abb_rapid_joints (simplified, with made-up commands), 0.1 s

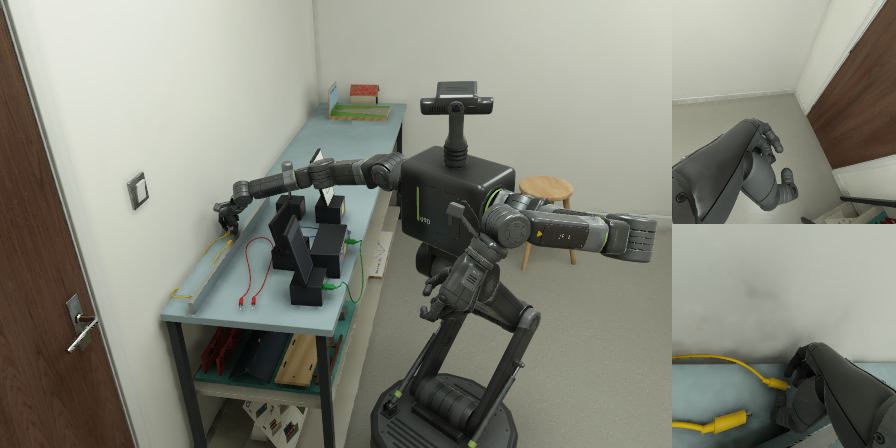R joints -7 73 8 50 46 -56 61, 254 -850 7, 0 1 -100, 1 -100 -1, 12, tips 18 28 107, 18 66 108, 6 44 74, -10 41 66, -22 39 60. L joints 140 68 -117 100 104 -63 83, 508 299 388, 17 -70 -70, -81 -50 30, 14, tips 17 -27 106, 17 -67 107, 6 -44 74, -10 -41 67, -22 -39 60. Torso joints 286. Base. Camera 1245 889 1078, -58 -66 -47, -73 68 -5
T_ROB_R: MoveAbsJ [-6.7,73.1,7.8,50.2,45.8,-56.1,61.4], v10, fine, tool0;
T_ROB_R: g_MoveTo 12.2;
T_ROB_R: Set_thumb [17.7,27.8,106.9];
T_ROB_R: Set_index [17.7,66.4,108.0];
T_ROB_R: Set_middle [6.2,43.7,74.3];
T_ROB_R: Set_ring [-10.0,40.6,66.2];
T_ROB_R: Set_little [-21.6,38.7,59.7];
T_ROB_L: MoveAbsJ [140.3,68.3,-116.6,99.9,103.6,-63.3,83.4], v10, fine, tool0;
T_ROB_L: g_MoveTo 13.5;
T_ROB_L: Set_thumb [17.4,-26.8,106.3];
T_ROB_L: Set_index [17.3,-67.0,107.2];
T_ROB_L: Set_middle [6.3,-43.6,74.2];
T_ROB_L: Set_ring [-9.8,-40.6,66.8];
T_ROB_L: Set_little [-21.6,-39.1,60.0];
Set_torso [286.0];
Set_base [0.0,0.0,0.0];

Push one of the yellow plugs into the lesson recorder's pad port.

T_ROB_R: MoveAbsJ [-4.5,72.1,6.2,49.1,44.7,-55.3,61.3], v100, fine, tool0;
T_ROB_R: g_MoveTo 12.7;
T_ROB_R: Set_thumb [17.8,28.0,106.9];
T_ROB_R: Set_index [17.2,65.8,107.5];
T_ROB_R: Set_middle [6.2,43.5,74.6];
T_ROB_R: Set_ring [-10.4,40.2,65.4];
T_ROB_R: Set_little [-21.4,38.6,59.7];
T_ROB_L: Set_index [17.3,-66.9,107.1];
T_ROB_L: Set_middle [6.3,-43.4,73.8];
T_ROB_L: Set_ring [-9.9,-40.6,66.7];
T_ROB_L: Set_little [-21.5,-39.1,60.0];
